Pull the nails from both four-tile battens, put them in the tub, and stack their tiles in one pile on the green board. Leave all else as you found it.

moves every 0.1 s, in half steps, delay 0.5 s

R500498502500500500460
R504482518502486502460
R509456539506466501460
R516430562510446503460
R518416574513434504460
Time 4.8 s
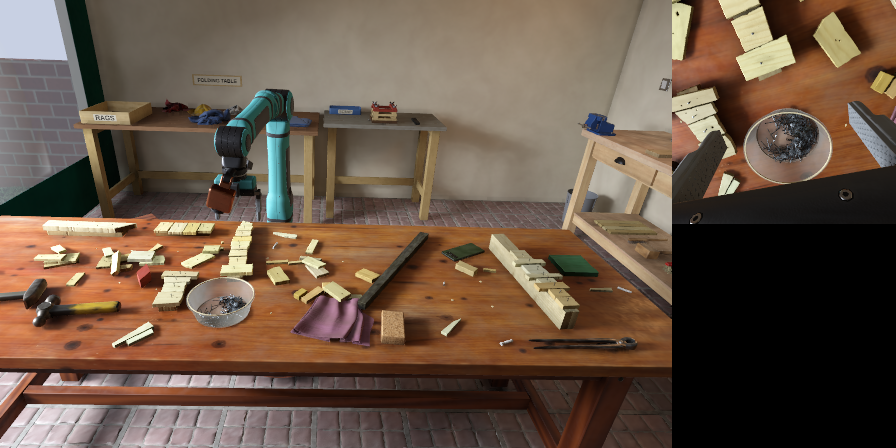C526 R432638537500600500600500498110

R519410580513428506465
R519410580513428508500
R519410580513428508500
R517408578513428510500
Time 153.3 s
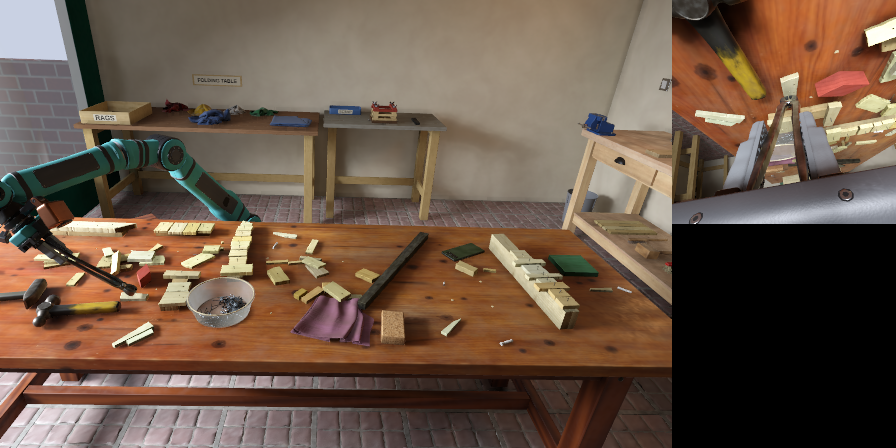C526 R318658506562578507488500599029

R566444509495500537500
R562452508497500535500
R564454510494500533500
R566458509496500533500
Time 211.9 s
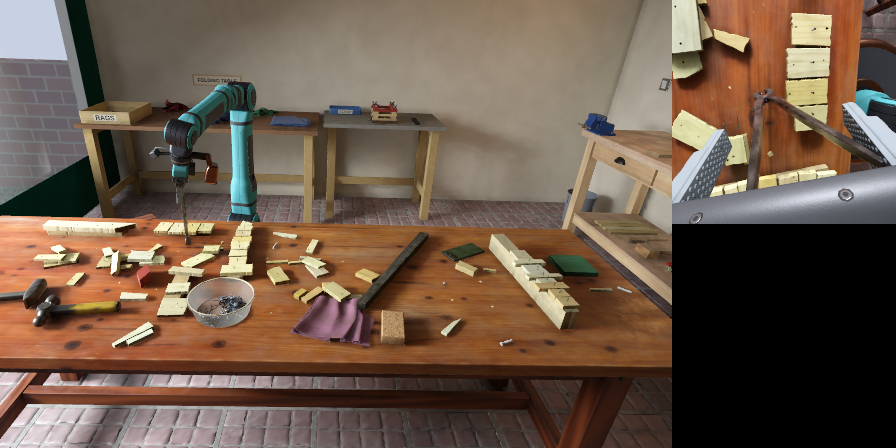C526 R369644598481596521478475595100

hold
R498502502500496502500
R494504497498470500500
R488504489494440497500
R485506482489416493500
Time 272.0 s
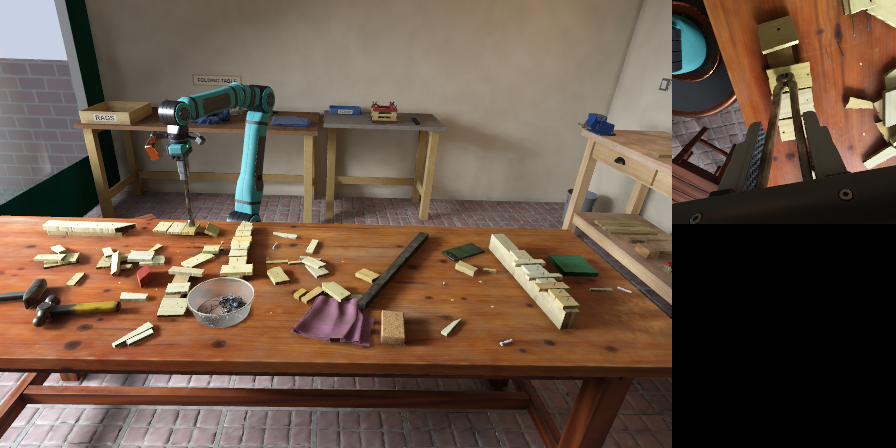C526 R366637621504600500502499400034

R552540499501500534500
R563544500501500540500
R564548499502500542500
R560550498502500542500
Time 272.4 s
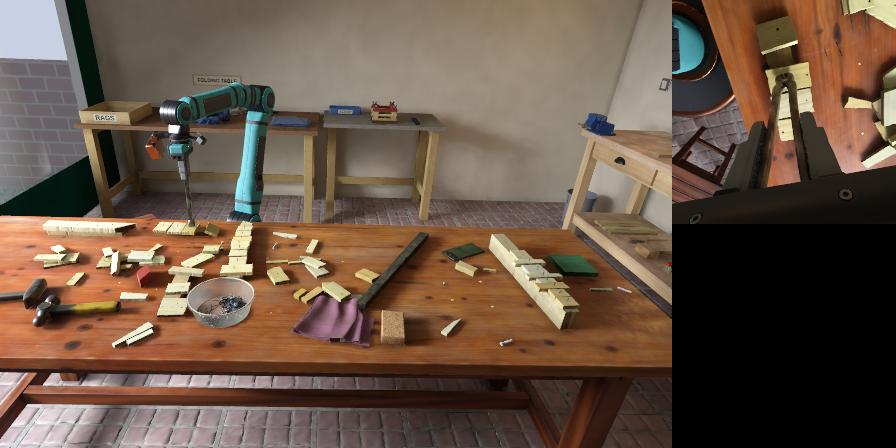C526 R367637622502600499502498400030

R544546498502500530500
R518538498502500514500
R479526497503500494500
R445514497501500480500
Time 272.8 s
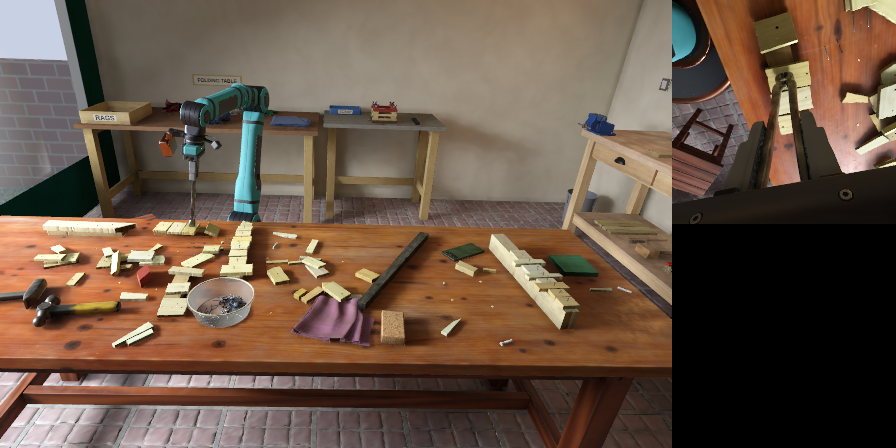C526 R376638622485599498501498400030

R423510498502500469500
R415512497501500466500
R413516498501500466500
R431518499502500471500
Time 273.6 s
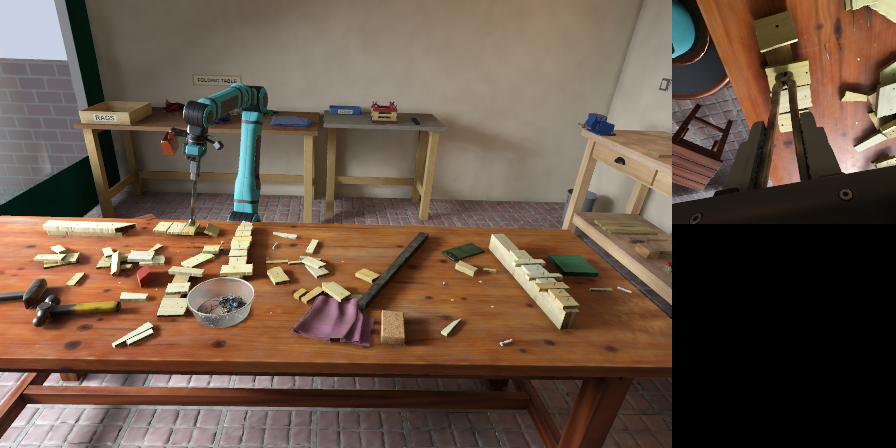C526 R374637622488599498502499400029

R498516500
R498524500
R500532500500500500465
R504534499499500504500
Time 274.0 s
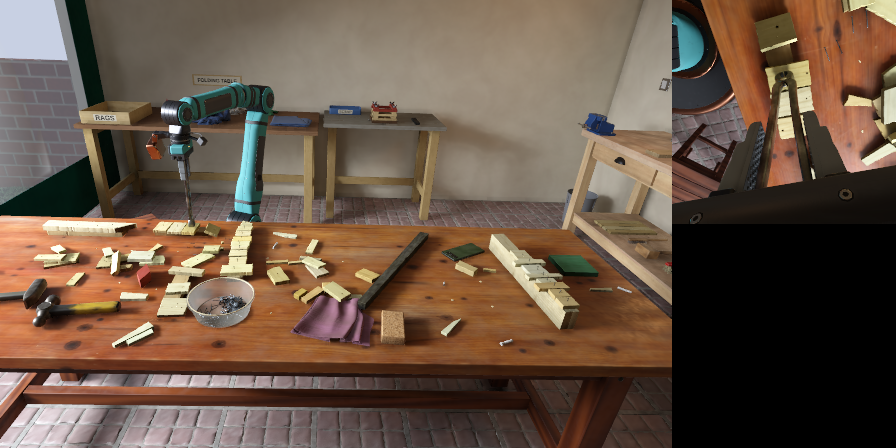C526 R367637621502600499501499400034

R510534501501500508500
R526534500500500518500
R544536500502500530500
R559538500501500538500
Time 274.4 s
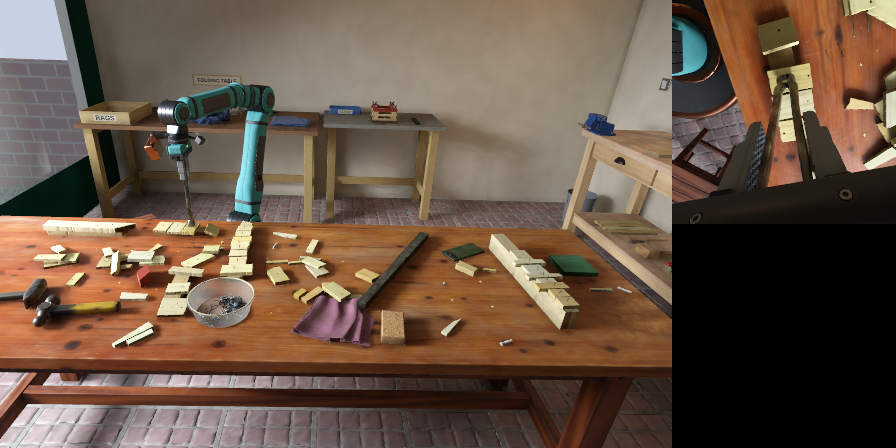C526 R367637621505600499502499400030

R564542499502500544500
R564544499502500544500
R550542499501500534500
hold
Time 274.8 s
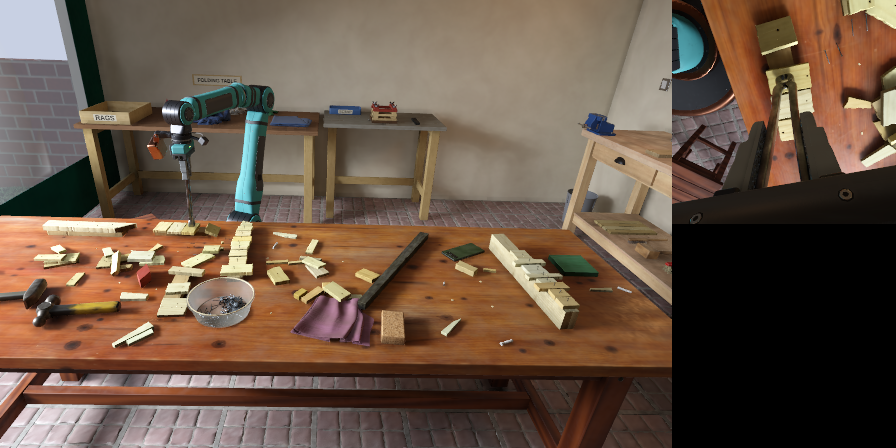C526 R369637621500600499502499400029

R492528497502500500500
R455516496504500483500
R429510497502500471500
R415510497501500466500
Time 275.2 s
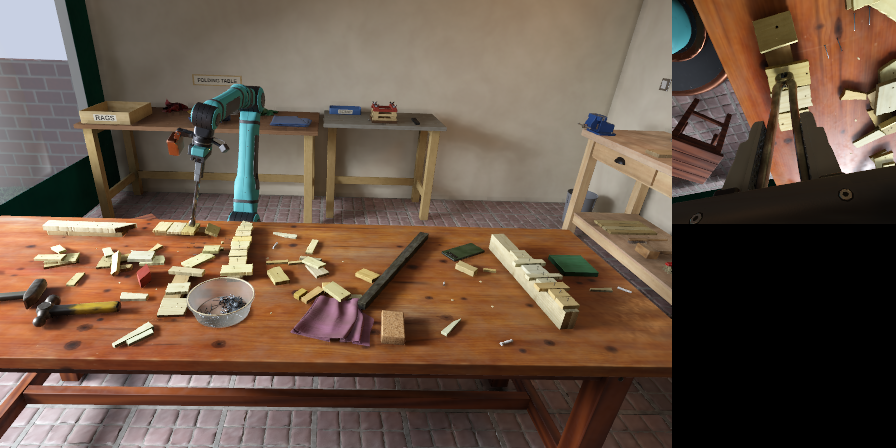C526 R381639622474597498501498400029

R413514500501500466500
R429516499502500471500
R453516498501500480500
R476518499501502490500
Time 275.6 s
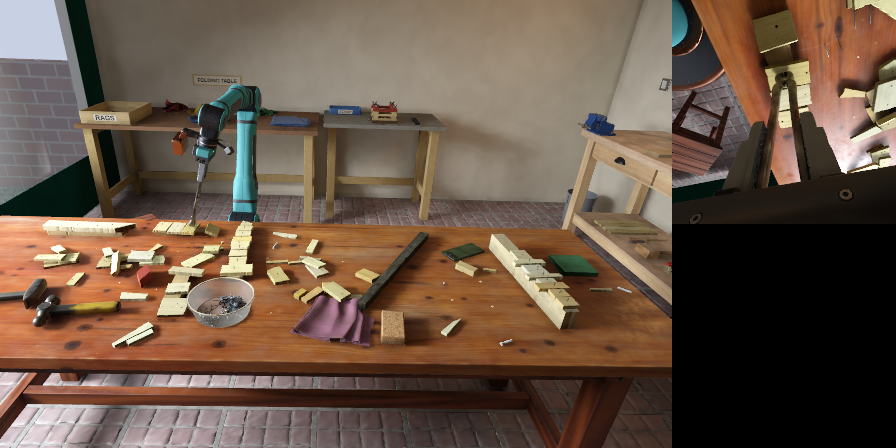C526 R380638622476597498502499400029

R488518500
hold
hold
hold
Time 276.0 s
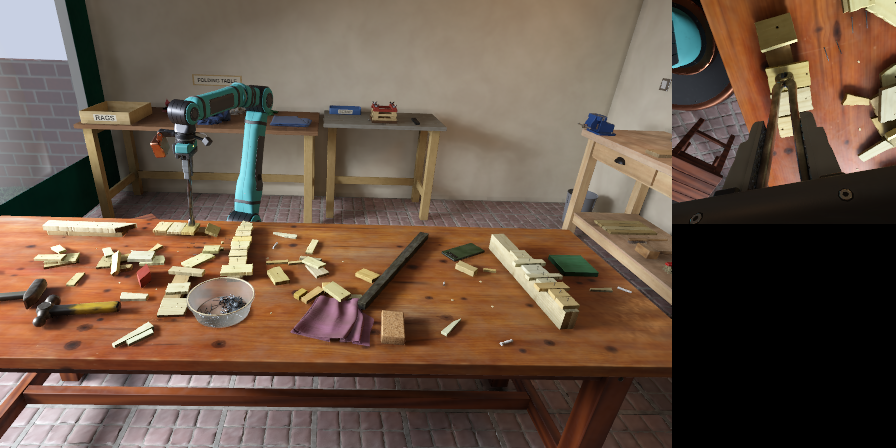C526 R369637621499600499502499400029

R498520500502500498510
R496520499501500494505
hold
R498522498
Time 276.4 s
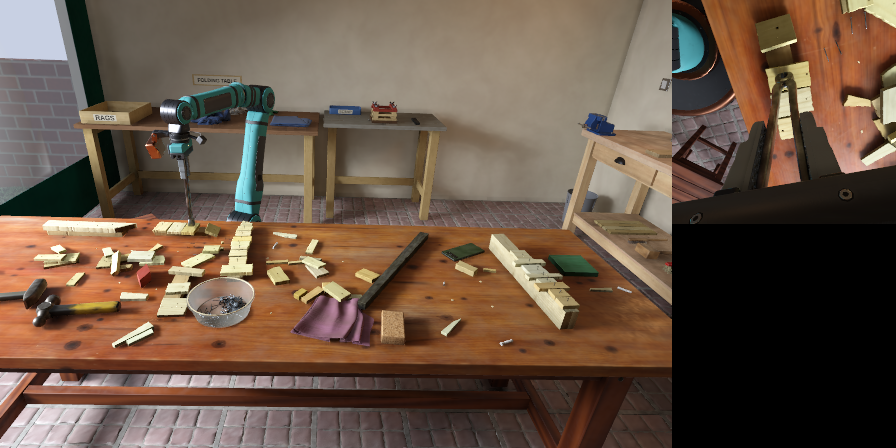C526 R367636621502600499501499400029

R500522500
R502528500500500500466
R506528499500500502500
R512528500501500508500
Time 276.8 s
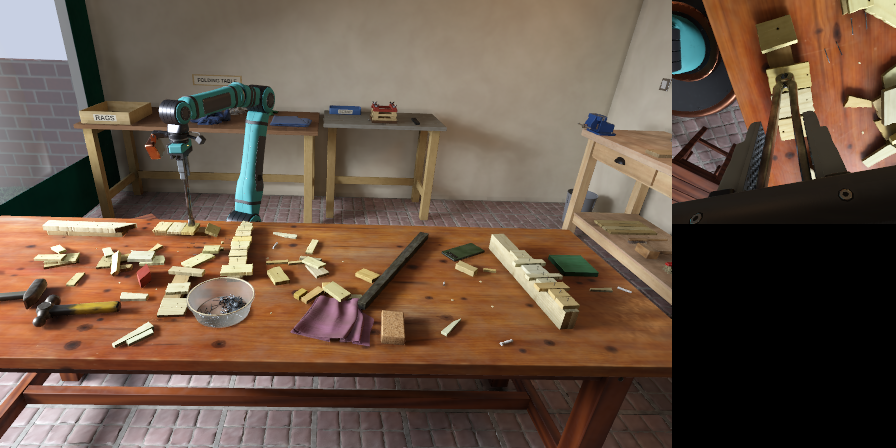C526 R366637621504600499501499400034

R530530500500500518500
R548530500500500530500
R561534500501500538500
R567536501502500542500
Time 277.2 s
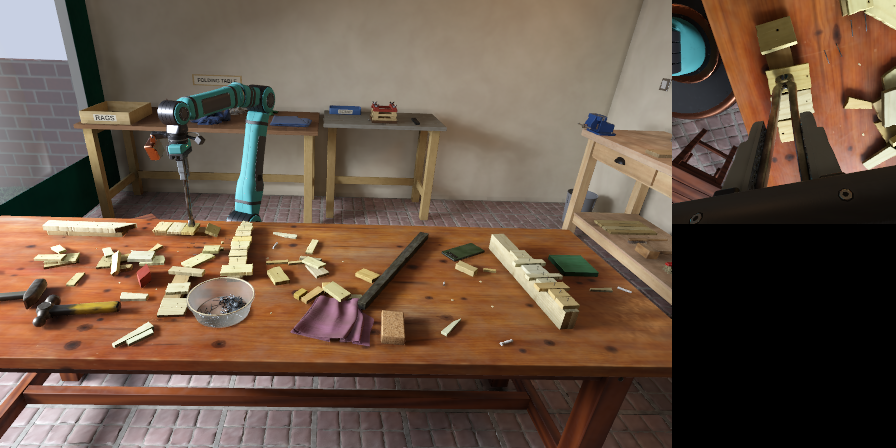C526 R366637621505600499501499400030

R557536500501500534500
R536534499501500522500
R502526500503500504500
R466516499502500488500
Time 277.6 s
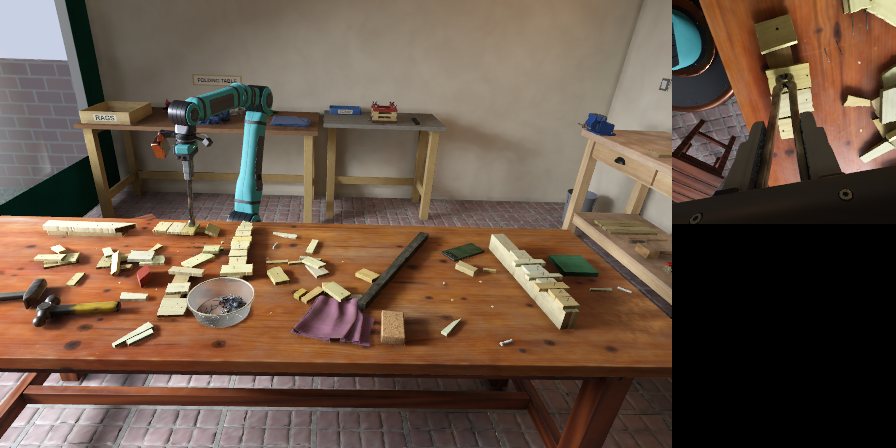C526 R373637621491600499501499400029

R437510498503500475500
R421510499502500467500
R419512499501500466500
R439514498500500474500
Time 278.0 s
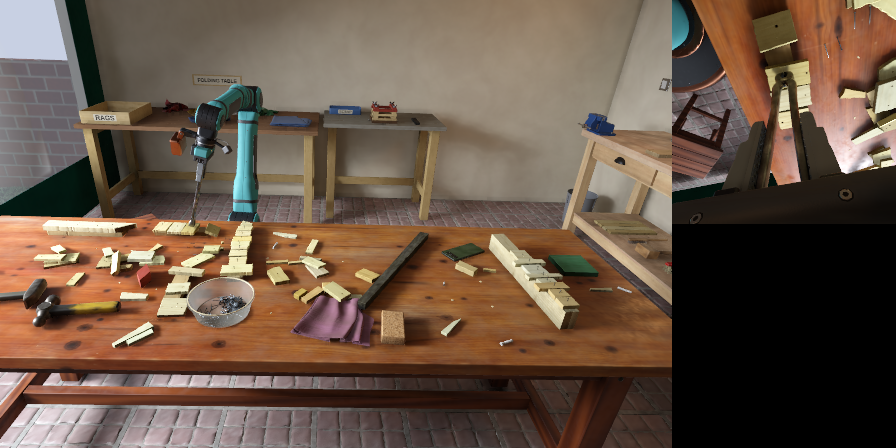C526 R380638622475597498501498400029

R462516499502500482510
R482518500500500488505
R492518501501500492500
R496518501501500494500
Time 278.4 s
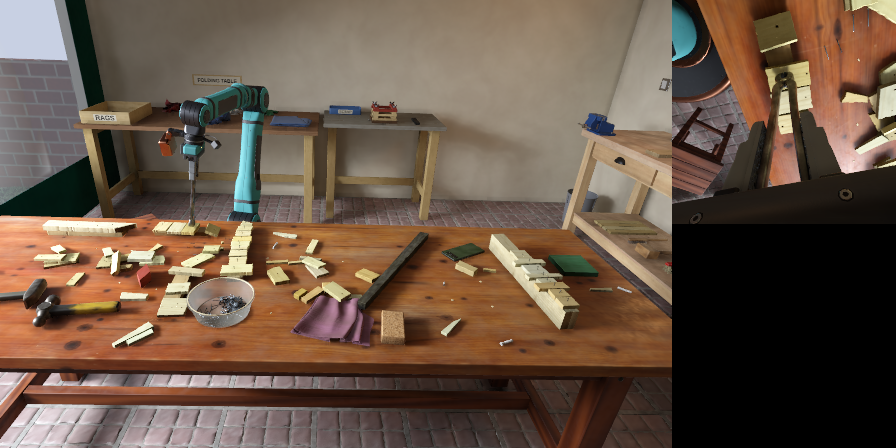C526 R371637621494600499502499400029

R498518500
R498522498
R500524498500500500465
R506524499499500504500
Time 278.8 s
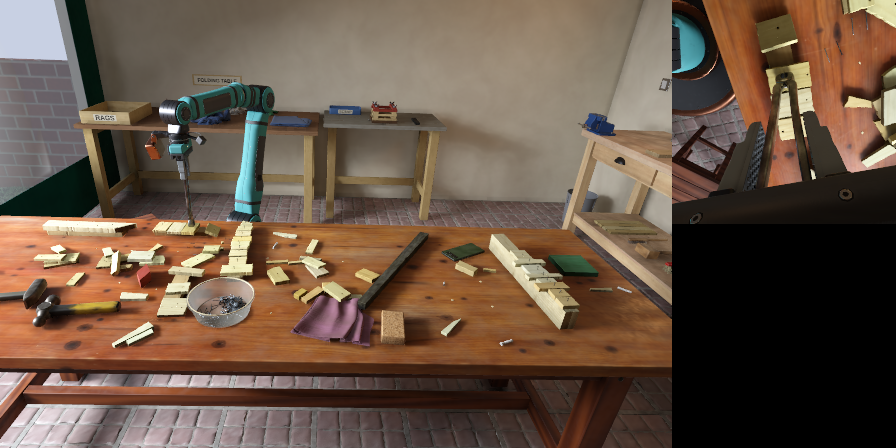C526 R367637621504600499502499400034

R516526502501500510500
R534526501501500522500
R553528501500502532500
R563530500501502540500
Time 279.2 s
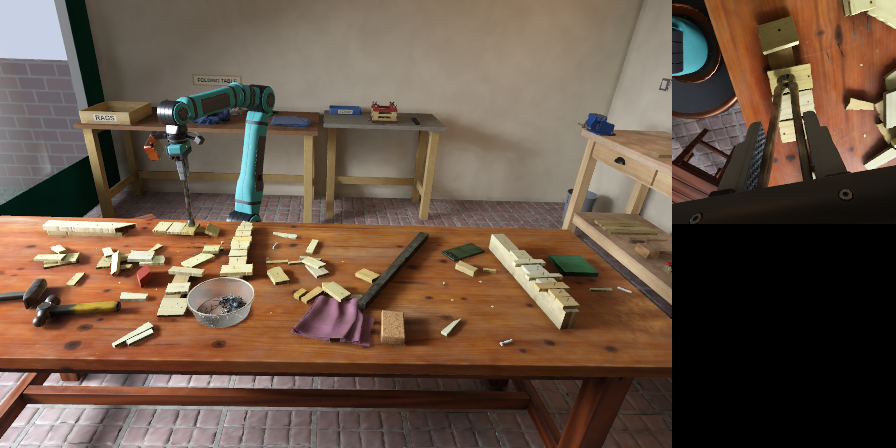C526 R366637621505600499502499400031

R567534501501500540500
R552532499500500532500
hold
R496516501502500500500
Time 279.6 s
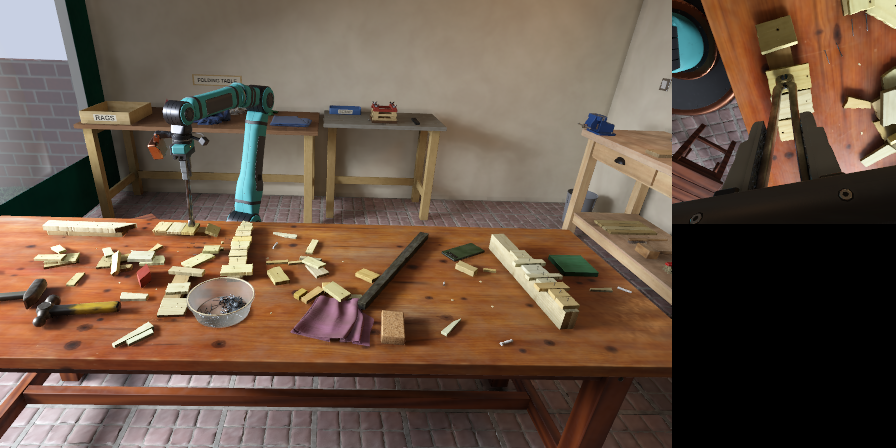C526 R369637621499600499502499400029

R458510500502500484500
R433506499502500471500
R419506499501500466500
R425510500502500467500
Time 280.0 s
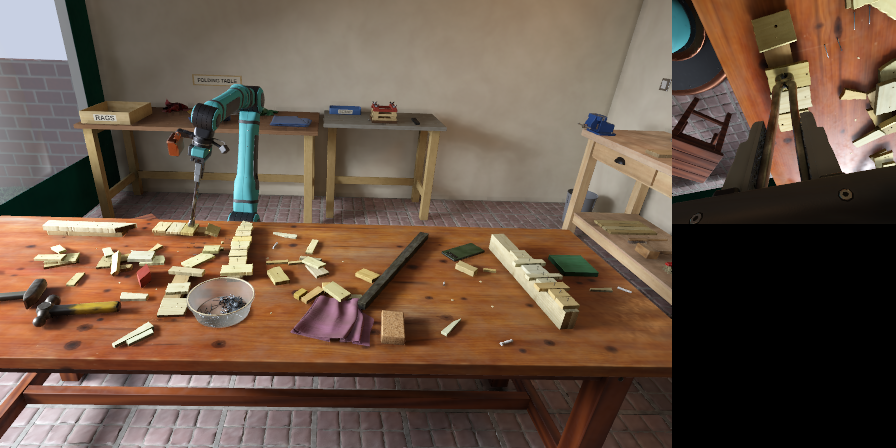C526 R379638621477597498501498400030

R445514499502500473500
R468516500502500484500
hold
R494518501
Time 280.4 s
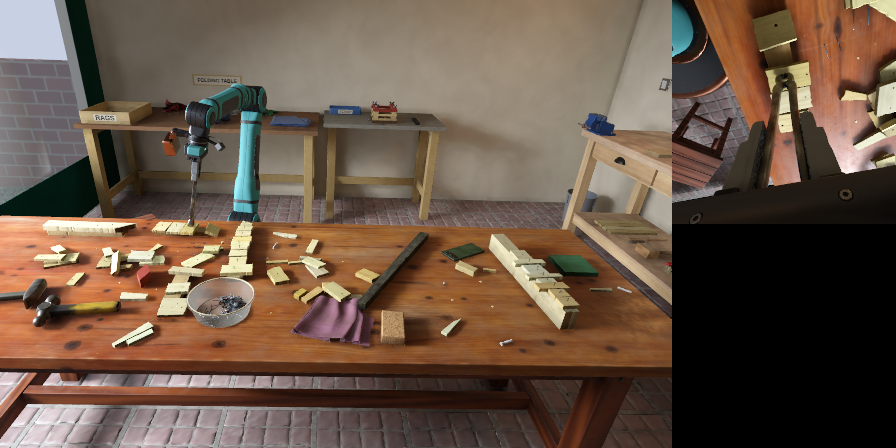C526 R374637621486599498502499400029

hold
hold
R494518499501500496510
R492518499501500492506
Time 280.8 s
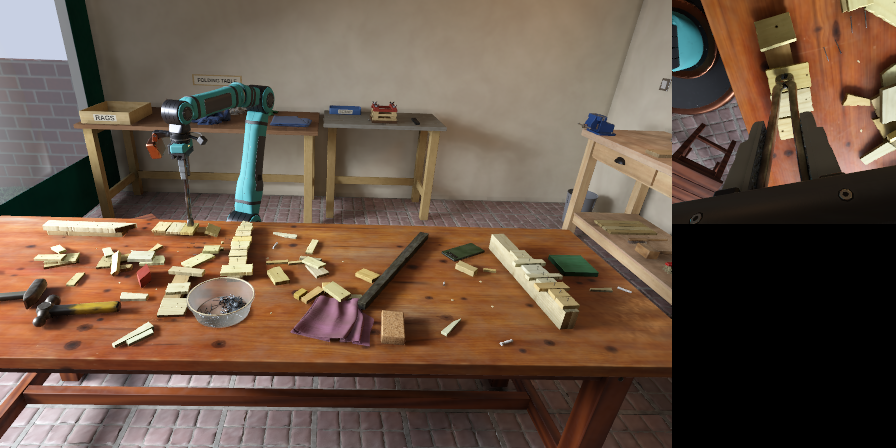C526 R367637621502600499502499400029

R492520499
R496522501501500494500
R500524500
R500528500502500498464
R504522499
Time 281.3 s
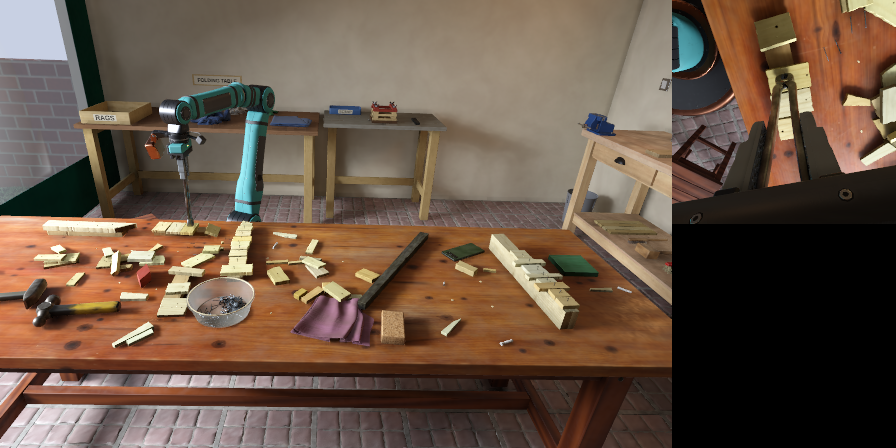C526 R366637621503600499502499400029

R508524501503500504500
R522524499502500512500
R534524499501500520500
R544526500500500528500
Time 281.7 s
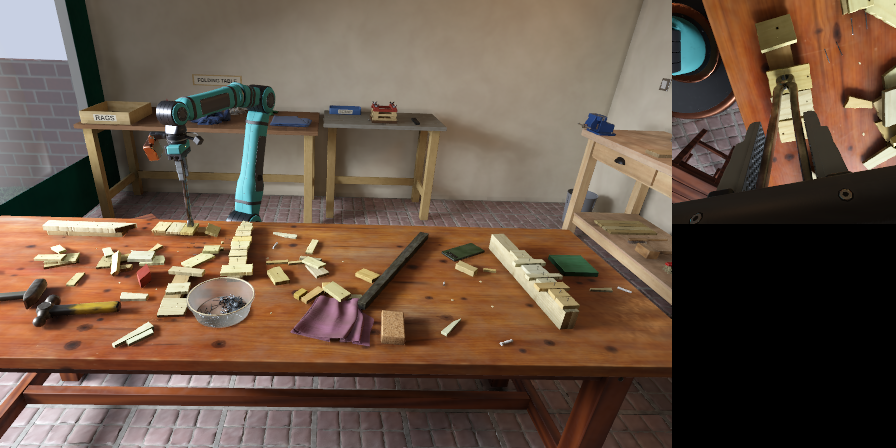C526 R365637621506600499502499400030

R547526502500500528500
R534526501501500522500
R516524500
R490518499502500502500
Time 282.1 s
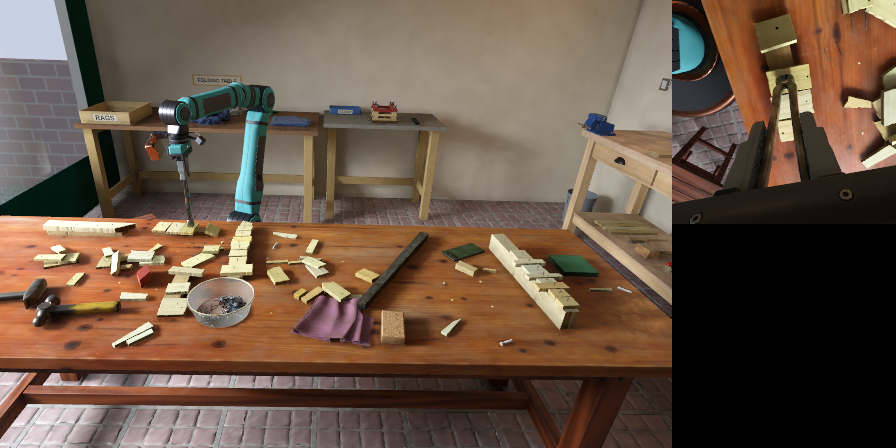C526 R367637621502600499501499400029

R466514499501500494500
R449512499502500488500
R443512500502500484500
R454512500502500484500
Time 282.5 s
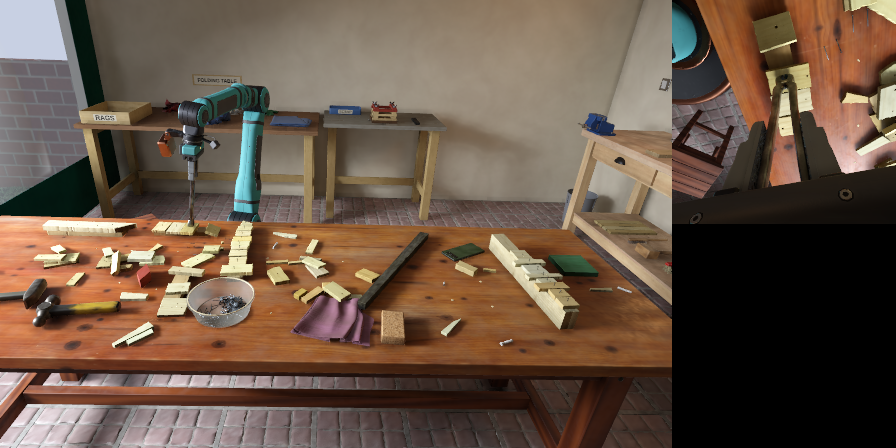C526 R374638621488599498501499400029

R468514500500500486510
R484516500500500488505
R496516501500500486500
R500514500500500488500
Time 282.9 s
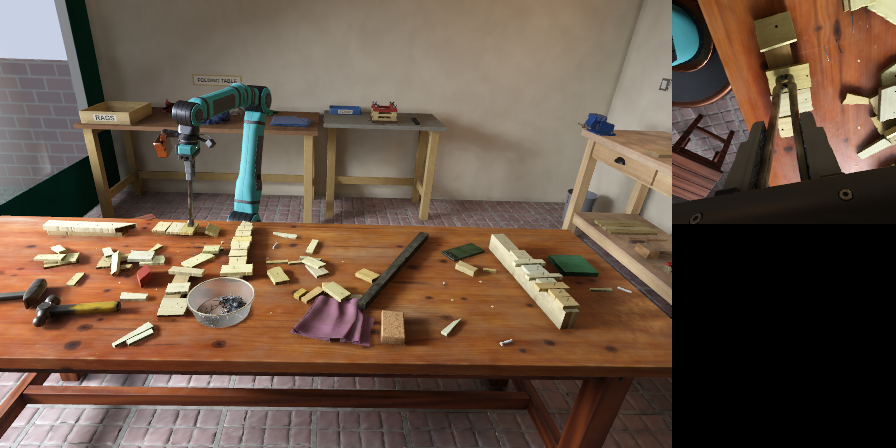C526 R370637621495600499502499400029

R500514500501500492500
R500514500
hold
R502512500
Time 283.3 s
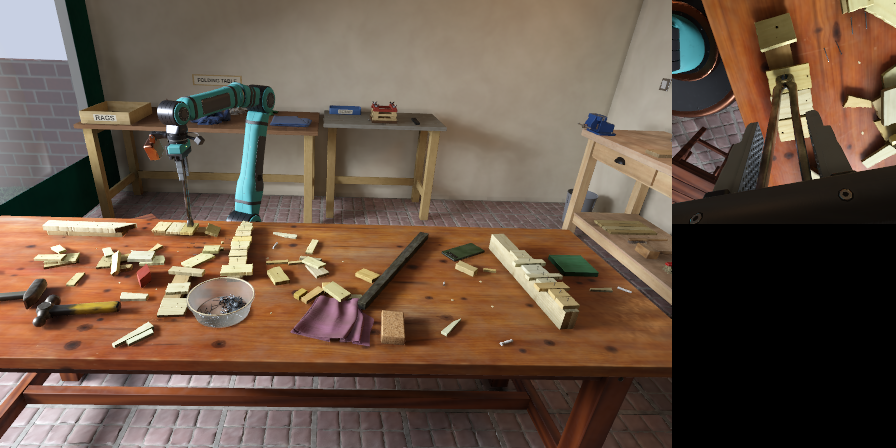C526 R366637621505600499502499400039

hold
hold
R504514499500500498465
R506516499
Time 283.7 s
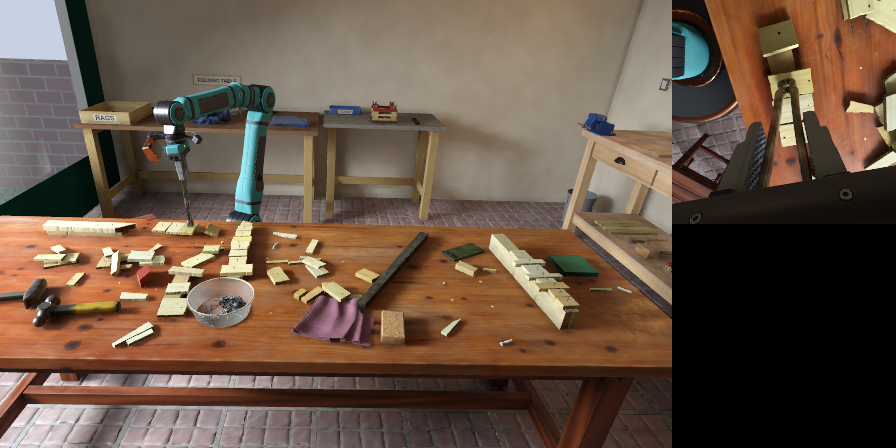C526 R366637621509600500502500400034

R510516501500500500500
R516518502501500504500
R533520502500500514500
R553522501499500524500
R569526501500500532500
R577528502501500534500
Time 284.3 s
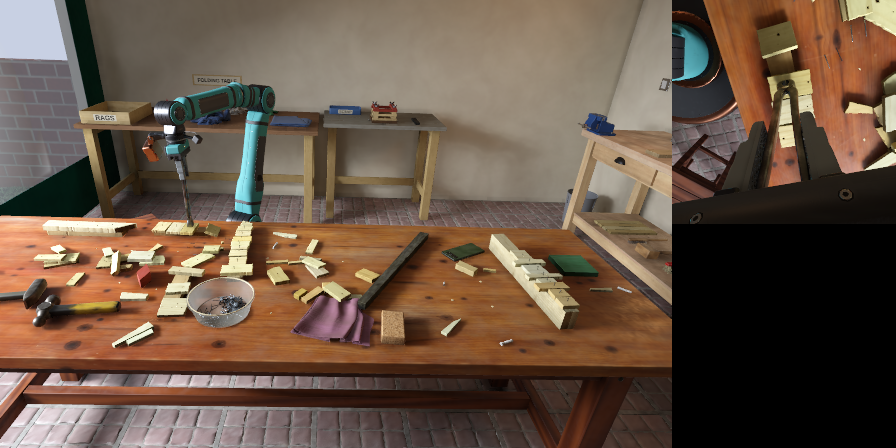C526 R366637621509600499502499400029

R577532502501500534500
R575532502501500534500
R573536502500500532500
R571540501501500534500
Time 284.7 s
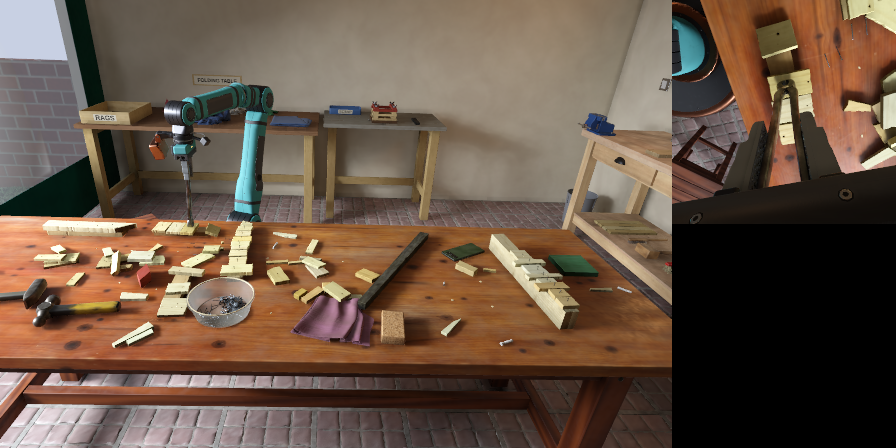C526 R371637621499600499501499400029

R567540501501500536500
R563534502499500540500
R559530502499500538500
R549526502498500531500
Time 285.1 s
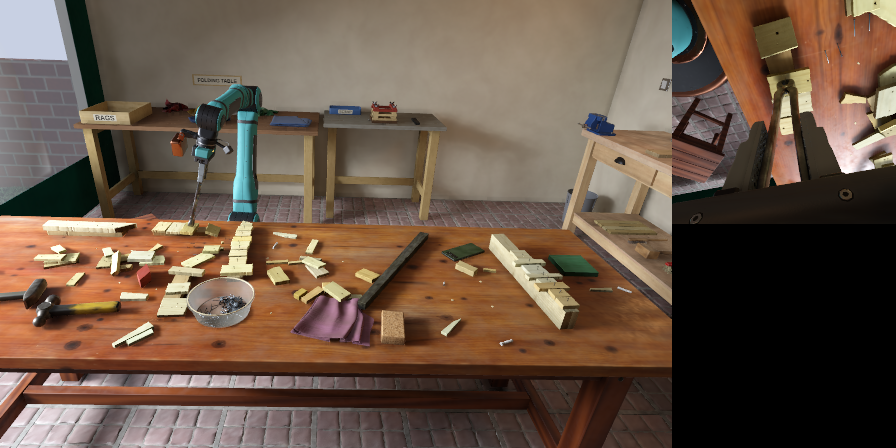C526 R383639621475597499501499400029

R536520501500500526500
R522512501
R510500503499500508500
R498482502499500496500
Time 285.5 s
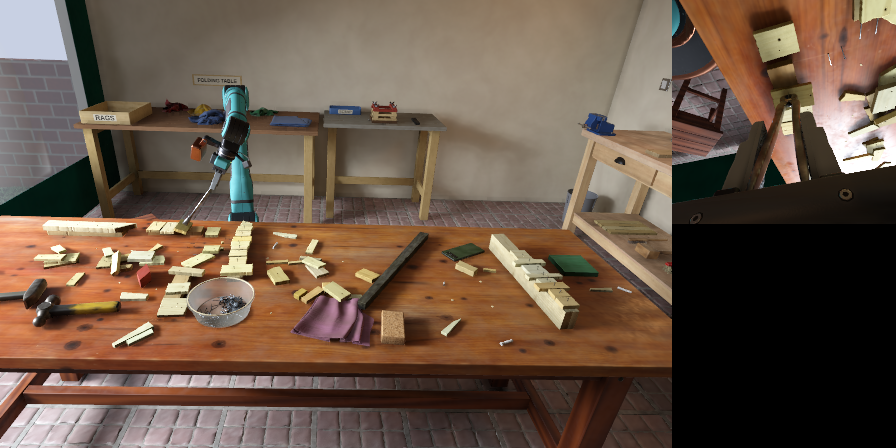C526 R393646621456590499501500400029

R484466502500500488500
R466450503501500476500
R448440501500500468500
R436438503499500462500
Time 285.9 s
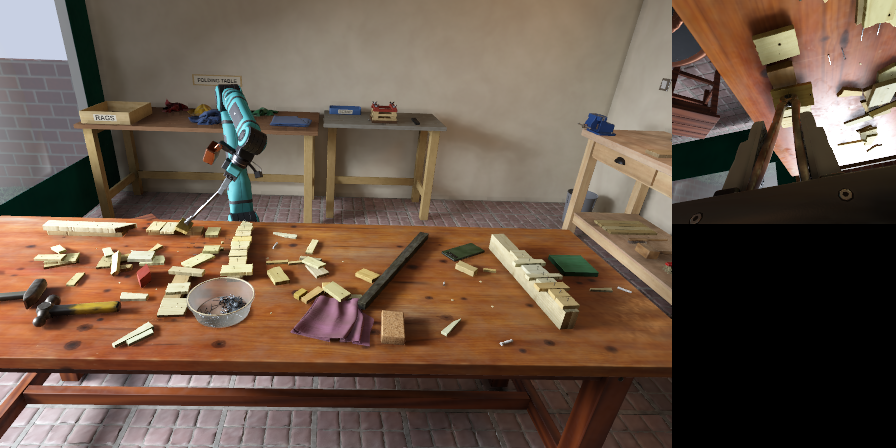C526 R398650621445584499501500400029

R430440501499500462500
R428444502499500462500
R426450502499500464500
R425454500499500466500
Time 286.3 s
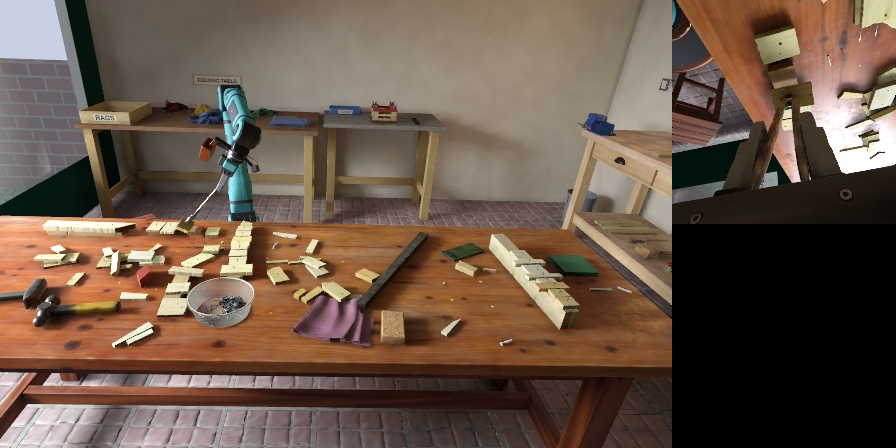C526 R395644621456590500501500400029

R423456500499500466500
R421460501499500466500
R417464501499500464500
R417472501499500466500
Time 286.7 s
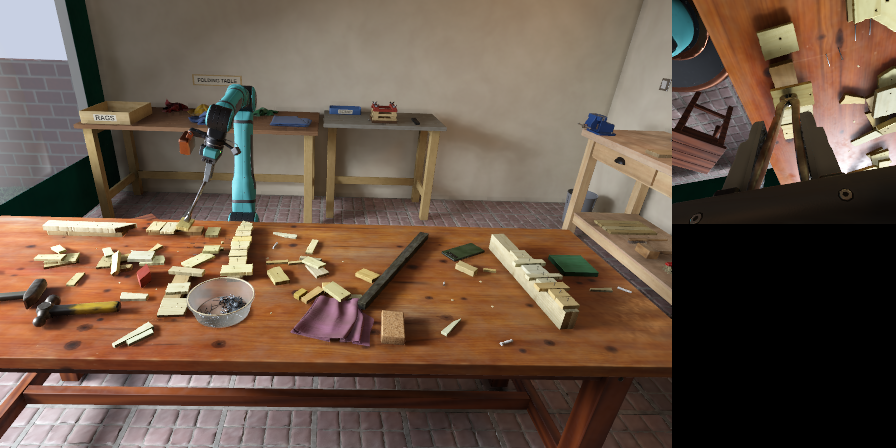C526 R385637621475597500501500400029

R423478500500500470500
R438482502499500476500
R458488502
hold
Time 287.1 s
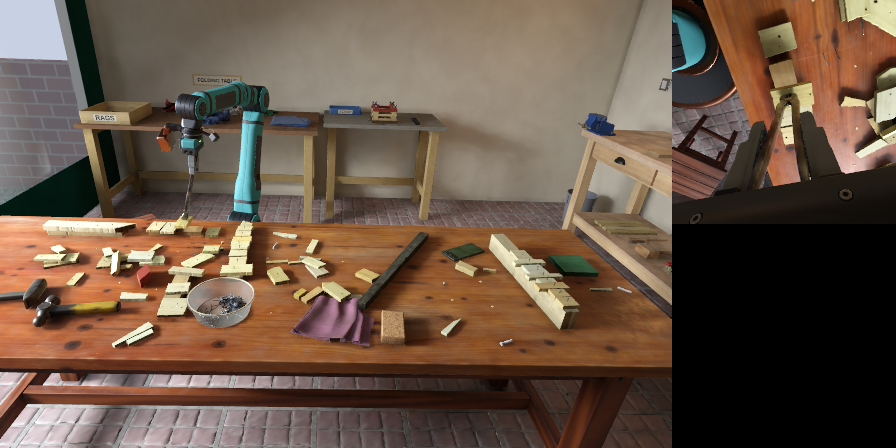C526 R374631621496600500501500400029

hold
hold
hold
R515498504501500496500
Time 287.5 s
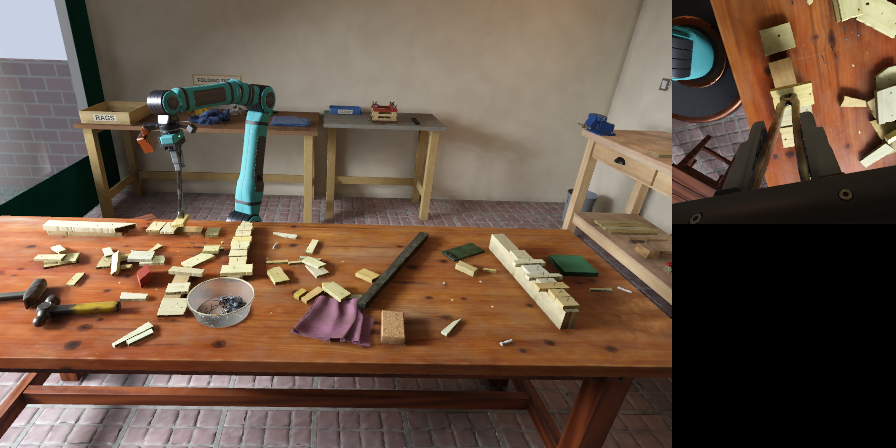C526 R362628621513599499501499400029

R531502504503500490500
R541512505502498488500
R541520503502498488500
R529528502
R516532502
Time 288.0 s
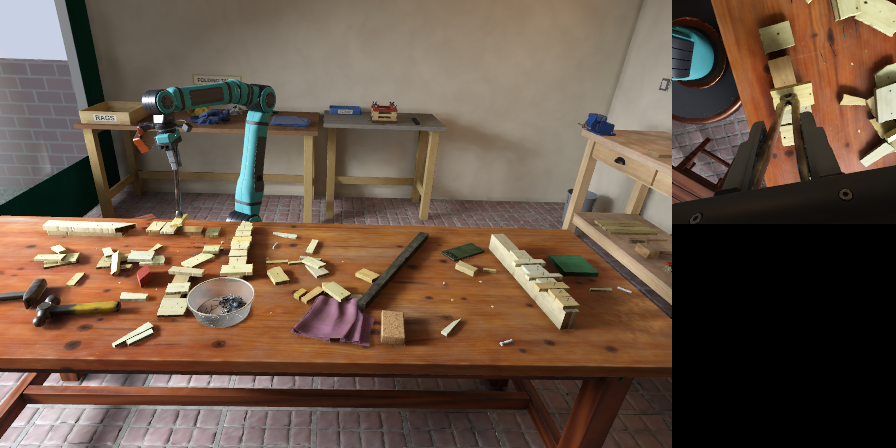C526 R361628621515599499501499400029

R506530503
R503526504
R500522502
R500520500
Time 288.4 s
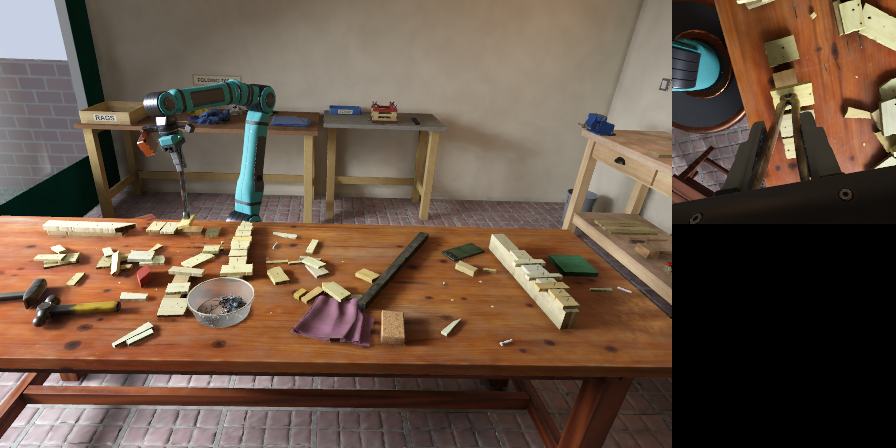C526 R365630621520598500502500400029

R498516500
hold
hold
hold
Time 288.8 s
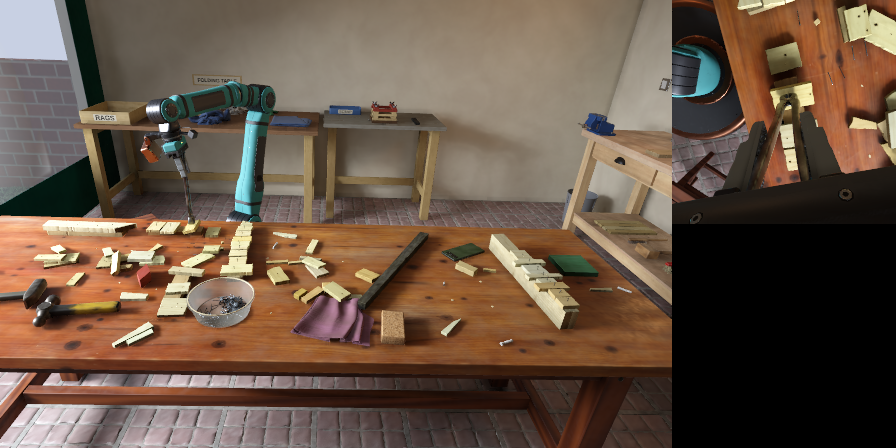C526 R368635621522598501502501400029

R503506506499500506500
R505502509499500510500
R505502509500500512500
R503502508500500514500
R499502506502500514500
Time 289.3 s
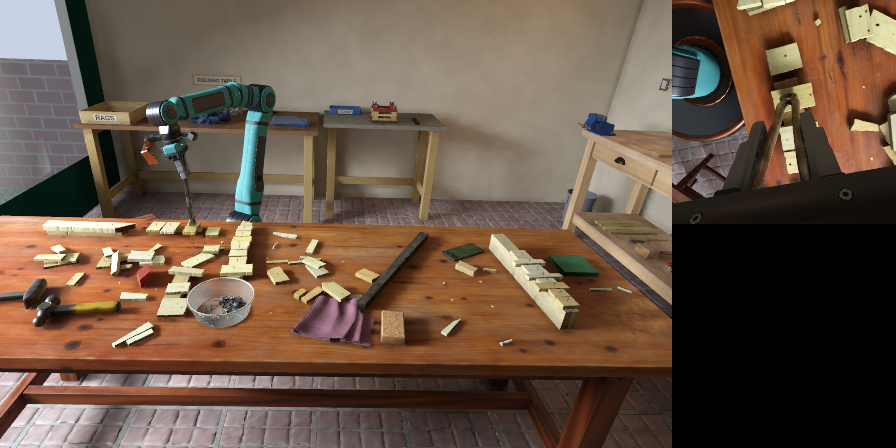C526 R368636621523597501502501400029

R499504504
R497504504
hold
hold
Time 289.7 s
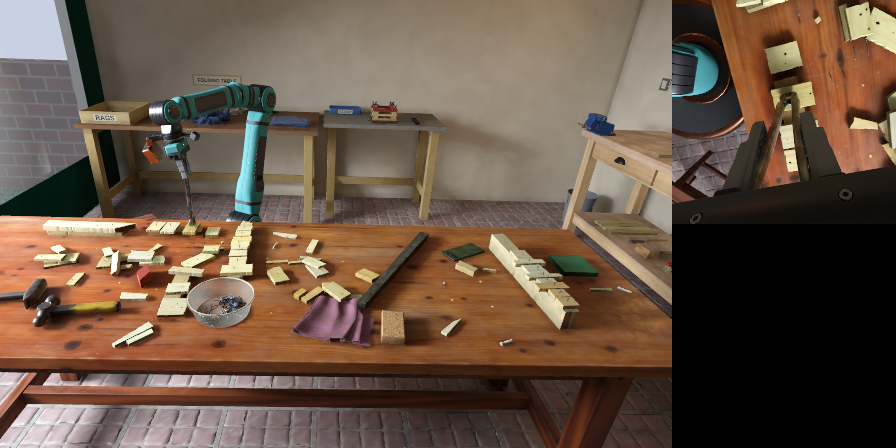C526 R368636622520598500502500400029

R497506504
R497510504503502504510
R497510504503502504505
hold
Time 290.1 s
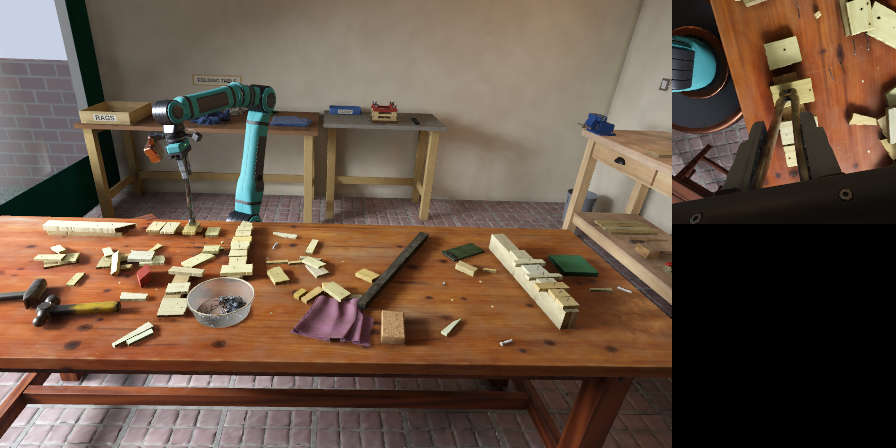C526 R368636622516599500502500400029

R501502504501500504500
hold
hold
R500504502
R500506502
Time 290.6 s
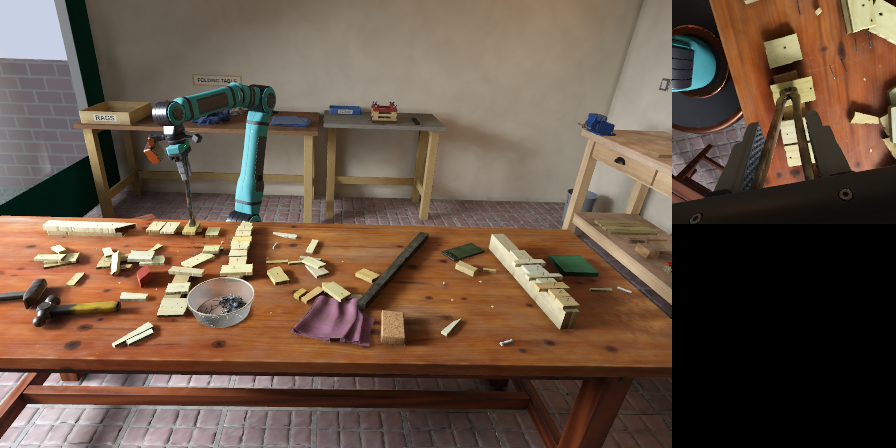C526 R368637622515599500501500400035

hold
hold
R500506502500500500465
hold
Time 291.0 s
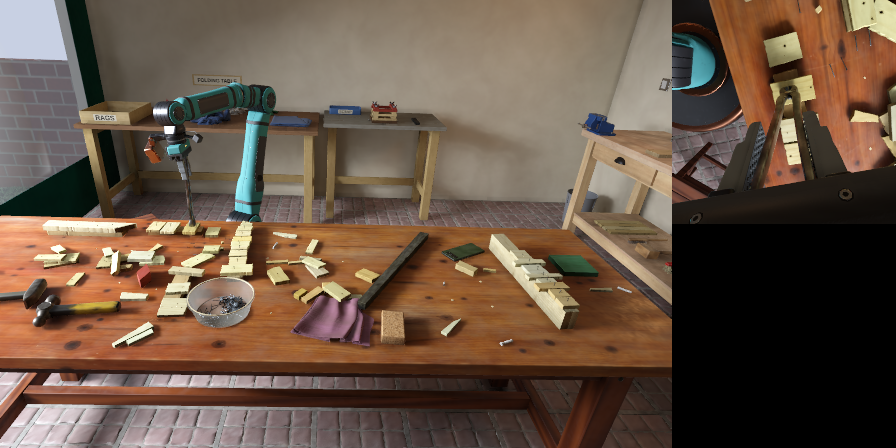C526 R368637622514599500501500400035

hold
R500506502502500500500
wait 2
R501512504
R503516506
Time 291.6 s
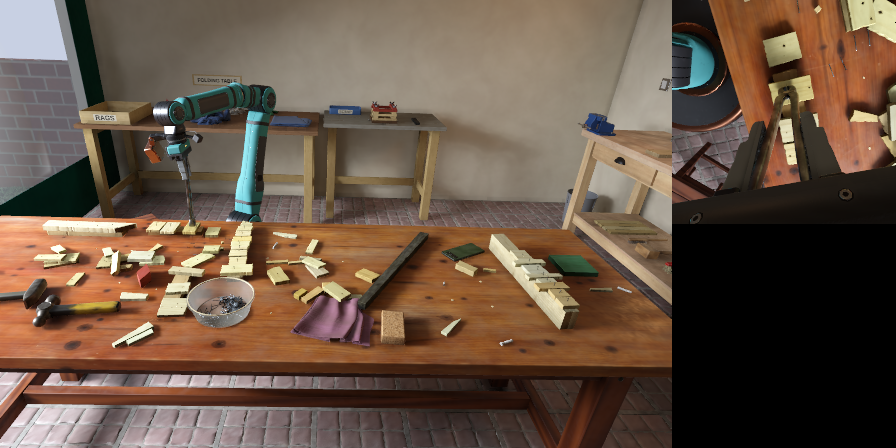C526 R368637622514599500501500400029

R509518505502500502500
R517520506501500508500
R535522503502500518500
R553524503502500530500
R565526503503500536500
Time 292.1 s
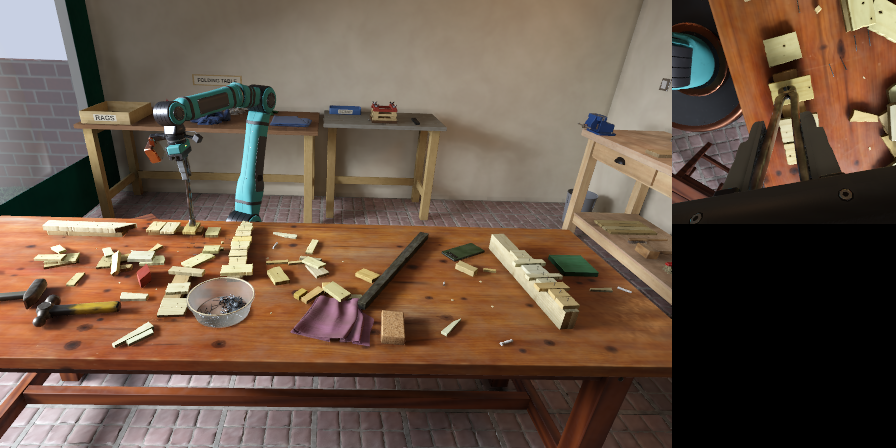C526 R368637622514599500501500400029

R571528503501498540500
R571530503503498540500
R569534503503500538500
R567536503503500538500
